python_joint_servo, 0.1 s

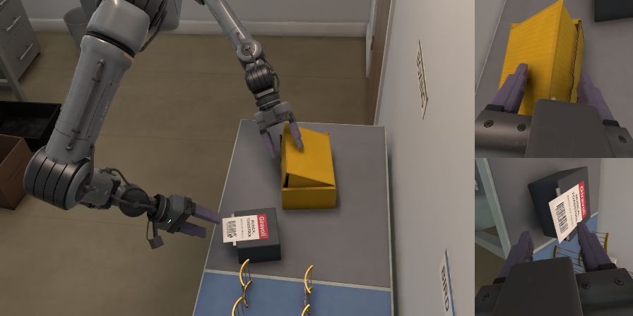R joints -39 44 -64 92 63 1 -47, 93 -283 101, 79 3 -61, 61 -2 79, 62. L joints 10 28 -68 94 -12 -24 -15, 310 -57 127, 29 -66 -69, -91 4 -42, 70. Torso joints 658. Base. Camera 251 -1068 1142, -6 70 -72, 100 -1 -9
right.servo_j([-0.673, 0.766, -1.111, 1.608, 1.099, 0.021, -0.819])
right.gripper.move(0.062)
left.servo_j([0.167, 0.490, -1.188, 1.649, -0.206, -0.417, -0.257])
left.gripper.move(0.070)
torso.move(0.658)
base.move(0.000, 0.000, 0.000)

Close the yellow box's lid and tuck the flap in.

right.servo_j([-0.672, 0.769, -1.118, 1.601, 1.098, 0.018, -0.852])
left.servo_j([0.172, 0.479, -1.174, 1.624, -0.283, -0.421, -0.187])
